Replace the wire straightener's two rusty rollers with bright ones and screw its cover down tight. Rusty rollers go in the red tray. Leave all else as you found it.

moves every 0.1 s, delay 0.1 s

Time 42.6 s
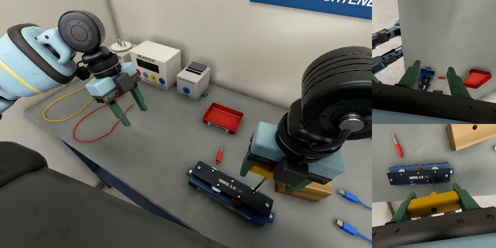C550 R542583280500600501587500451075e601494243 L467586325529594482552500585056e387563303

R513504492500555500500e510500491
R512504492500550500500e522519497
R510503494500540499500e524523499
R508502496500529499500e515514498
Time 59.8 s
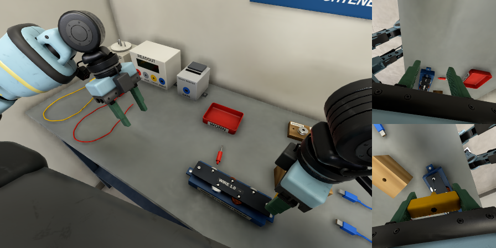C550 R550589275499600499432499427075e620526244 L467586325529594482552500585056e387563303

R499493501500532501500e500491497
R500498500500550500500e498489497
R501500500500556499500
R501500500500557500500
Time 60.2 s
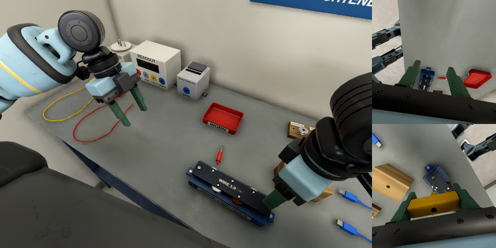C550 R550587275498600500416498446075e620524243 L467586325529594482552500585056e387563303

R501500500500557500500e499490497
R501500500500557500500
R500500500500557500500
R500500500500557500500e496489499
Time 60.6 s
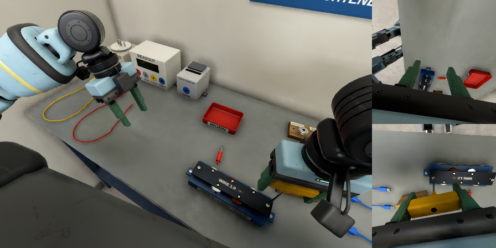C550 R550587275499600501408498538075e619520242 L467585325529594482552500585056e387563303

R501500500500557500500
R501499500500557500500
R501500499500558500500e496490499
R500500499500559499500
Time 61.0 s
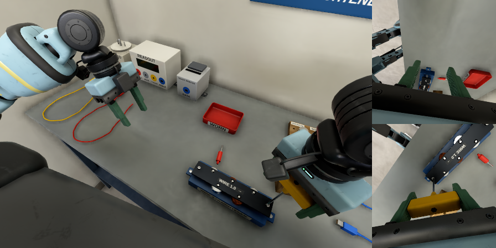C550 R550587275500600502458498591075e618516242 L467585325529594482552500585056e387563303

R500500499500559499500
R500500500500560500500e495489499
R500499500500560500500
R500499499500560500500e494487498
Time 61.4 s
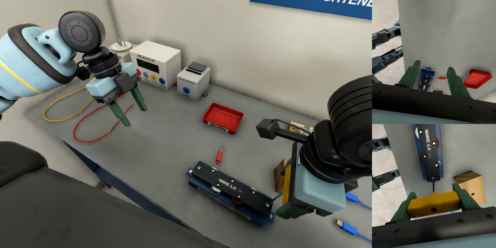C550 R550587275501600501554499584075e616512242 L467586325529594482552500585056e387563303

R500500499500560500500
R500500500500560499500e493486498
R499500500500560499500
R499500500500560499500
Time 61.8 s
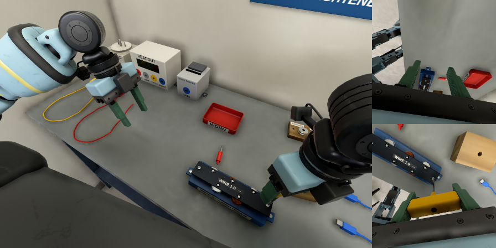C550 R550587275501600499598499521075e613506241 L467586325529594482552500585056e387563303

R499499500500560500500e493486496
R500499500501560500500
R500500500500560499500
R500501500500557500500
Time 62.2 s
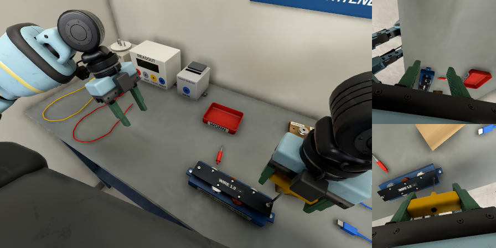C550 R550586275500600499570499429075e610500240 L467585325529594482552500585056e387563303

R499502500500538500500
R500502500
R500504500e503507504
R500506500500500500500e506511505
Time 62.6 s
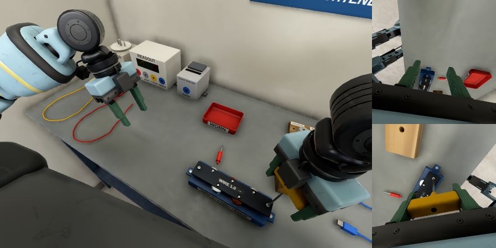C550 R549587275500600498521499402075e608497239 L467585325529594482552500585056e387563303

R500505500e504507503
hold
hold
hold
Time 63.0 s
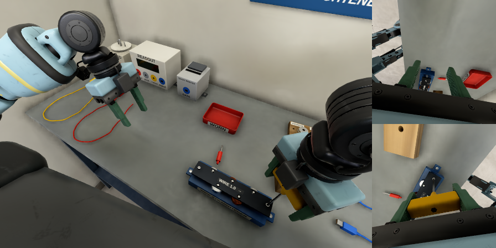C550 R550588275500600499521499402075e609500240 L467586325529594482552500585056e387563303

R500502500500475500500e511519504
R501502500500450500500
R501502500499441501500
R501502500500439501500e506513503
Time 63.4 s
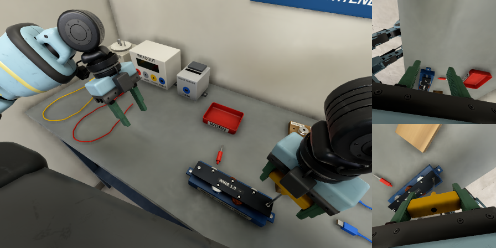C550 R550588275500600498563498422075e612505241 L467585325529594482552500585056e387563303

R501502500500439500500
R501502500500439500500
R501502501500439500500e505512502
R501502501500440501500
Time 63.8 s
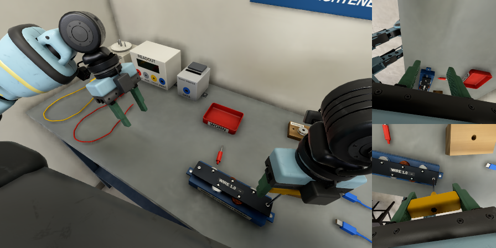C550 R550589275502600499599498490075e615511243 L467586325529594482552500585056e387563303

R501502501500440501500e504508500
R501502501501439501500
R500502501501440500500
R500502502501440500500e503509501
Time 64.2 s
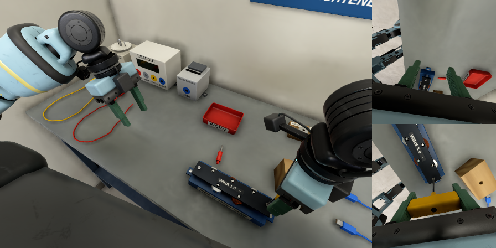C550 R550589275501600500562499579075e617515243 L467586325529594482552500585056e387563303

R500502502500441501500
R500502502500442501500
R500502502501442501500e504508499
R499502502501442501500
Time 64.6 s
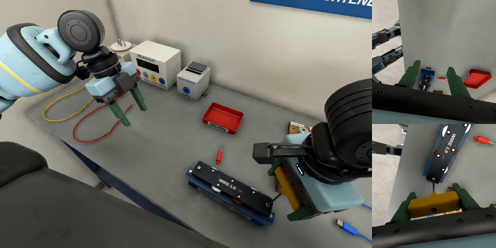C550 R550588275501600500490500600075e618519243 L467585325529594482552500585056e387563303

R499502501501442501500
R499502501501442501500e503510500
R499502501501443501500
R498502501501443501500e502507501
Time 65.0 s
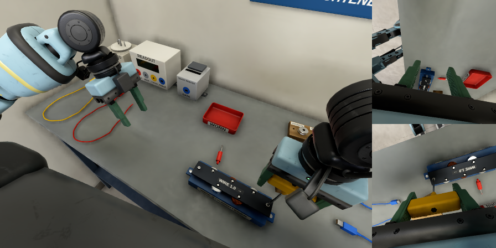C550 R550588275500600501413499549075e619522243 L467585325529594482552500585056e387563303

R498502501500442501500
R498502501500442501500e502508501
R499502500500442501500
R499502500500442502500e502508500
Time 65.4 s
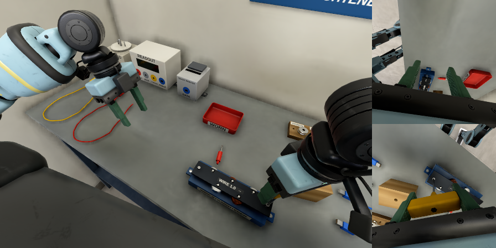C550 R550589275499600500406499466075e620526244 L467586325529594482552500585056e387563303

R499500500500454502500
R499495500500476501500
R499493500501503501500
R499493501501532500500e500489497
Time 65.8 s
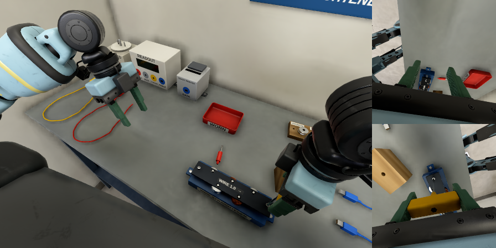C550 R550587275499600499435498424075e620528244 L467585325529594482552500585056e387563303

R500498500500551500500e498490498
R500500501500556500500
R501500501500556500500e498492498
R501500500500557500500
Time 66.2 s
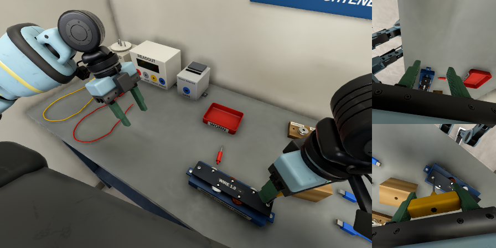C550 R550587275498600501403499476075e620525243 L467585325529594482552500585056e387563303

R500499500500557500500
R501500499500557500500e497492499
R501500500500557500500
R501500500500557500500e496489499
